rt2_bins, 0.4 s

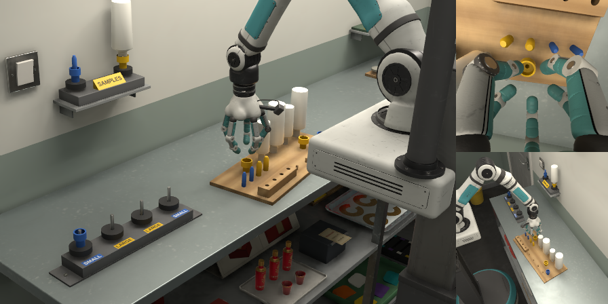R 543 -76 98, -4 -5 -100, 62 78 -7, 47, tips 0 -31 146, 30 -10 147, 18 25 146, -18 26 146, -30 -9 147. Base. Camera -490 1265 865, 57 -70 -42, -76 -64 4

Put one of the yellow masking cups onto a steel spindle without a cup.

0 128 120 110 128 128 128 178 128 128 128 128 128 128 128 128 128 128 128 128 128 128 128 128 128 128
